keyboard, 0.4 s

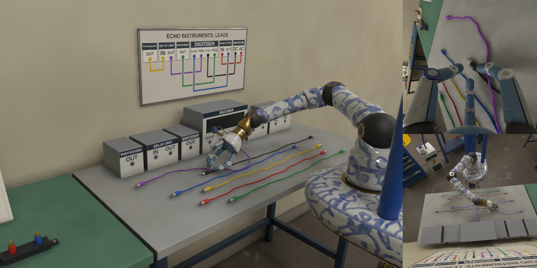R 53 534 1203, -66 58 -47, 47 81 34, 30, tips 0 -23 147, 20 12 147, -20 12 147. Base. Camera 1435, 1 33 95, 100 -2 0

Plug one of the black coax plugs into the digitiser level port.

> a7 f1 s6 e1
